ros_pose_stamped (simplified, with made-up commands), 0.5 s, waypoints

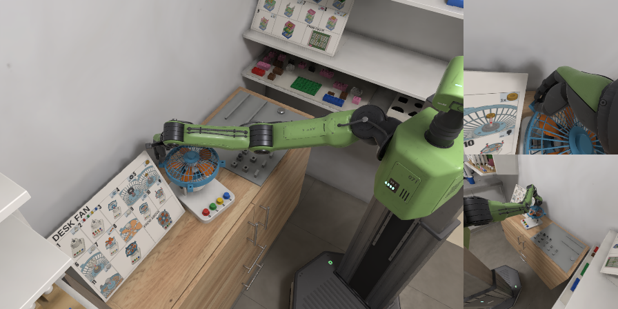R 522 -663 996, 15 2 -99, -21 -98 -5, 6, tips 15 35 124, 24 56 125, 6 58 125, -10 42 56. Base. Camera 849 235 2041, -39 -54 -74, -82 58 1
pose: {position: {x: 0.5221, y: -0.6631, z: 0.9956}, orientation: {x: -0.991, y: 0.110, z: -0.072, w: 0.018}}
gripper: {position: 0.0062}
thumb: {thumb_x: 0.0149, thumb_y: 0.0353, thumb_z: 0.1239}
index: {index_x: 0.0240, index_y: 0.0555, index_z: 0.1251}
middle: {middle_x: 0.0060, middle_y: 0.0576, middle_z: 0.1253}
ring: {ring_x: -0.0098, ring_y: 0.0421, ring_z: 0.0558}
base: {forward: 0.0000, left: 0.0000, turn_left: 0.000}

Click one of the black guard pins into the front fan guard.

pose: {position: {x: 0.5240, y: -0.6617, z: 0.9907}, orientation: {x: -0.992, y: 0.106, z: -0.072, w: 0.019}}
gripper: {position: 0.0000}
thumb: {thumb_x: 0.0172, thumb_y: 0.0542, thumb_z: 0.1169}
index: {index_x: 0.0216, index_y: 0.0460, index_z: 0.1216}
middle: {middle_x: 0.0057, middle_y: 0.0455, middle_z: 0.1194}
ring: {ring_x: -0.0098, ring_y: 0.0431, ring_z: 0.0558}
